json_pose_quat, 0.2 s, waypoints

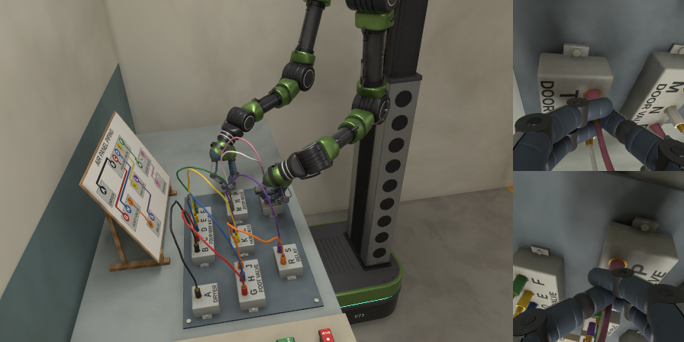R 539 213 75, 9 50 -86, -95 -20 -22, 0, tips 0 5 137, 12 0 143, -12 10 147. L 412 301 73, 25 -44 -86, 97 9 23, 0, tips 0 9 144, 12 3 142, -12 -6 145. Base. Camera 586 1302 822, -12 -83 -54, -98 18 -6
{"right": {"position": [0.539, 0.213, 0.075], "rotation": [0.237, -0.766, 0.585, 0.120], "gripper": 0.000, "thumb": [0.000, 0.005, 0.137], "index": [0.012, 0.000, 0.143], "middle": [-0.012, 0.010, 0.147]}, "left": {"position": [0.412, 0.301, 0.073], "rotation": [0.252, 0.670, 0.694, -0.076], "gripper": 0.000, "thumb": [0.000, 0.009, 0.144], "index": [0.012, 0.003, 0.142], "middle": [-0.012, -0.006, 0.145]}, "base": [0.000, 0.000, 0.000]}

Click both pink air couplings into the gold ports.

{"right": {"position": [0.542, 0.211, 0.058], "rotation": [0.229, -0.768, 0.587, 0.112], "thumb": [0.000, 0.005, 0.139], "index": [0.012, -0.004, 0.141], "middle": [-0.012, -0.007, 0.140]}, "left": {"position": [0.408, 0.303, 0.060], "rotation": [0.246, 0.671, 0.695, -0.077], "thumb": [0.000, -0.011, 0.134], "index": [0.012, 0.008, 0.139], "middle": [-0.012, 0.010, 0.138]}}
